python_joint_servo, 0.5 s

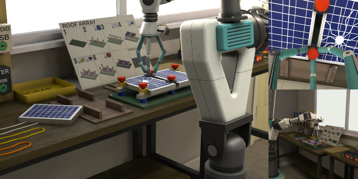R joints 126 50 -124 89 -72 79 143, 584 -266 72, 0 0 -100, 35 94 0, 29, tips 0 -21 199, 16 11 200, -19 11 199. Torso joints 253. Base. Camera -681 981 525, 71 -65 -29, -68 -74 0
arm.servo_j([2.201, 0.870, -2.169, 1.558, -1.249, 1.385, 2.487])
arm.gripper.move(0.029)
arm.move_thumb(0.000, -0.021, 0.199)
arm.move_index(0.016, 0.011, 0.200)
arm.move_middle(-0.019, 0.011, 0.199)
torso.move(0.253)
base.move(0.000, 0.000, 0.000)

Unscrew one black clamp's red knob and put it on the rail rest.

arm.servo_j([2.140, 0.892, -2.067, 1.560, -1.304, 1.435, 1.245])
arm.gripper.move(0.010)
arm.move_thumb(0.000, -0.003, 0.193)
arm.move_index(-0.006, -0.004, 0.190)
arm.move_middle(0.003, -0.003, 0.190)
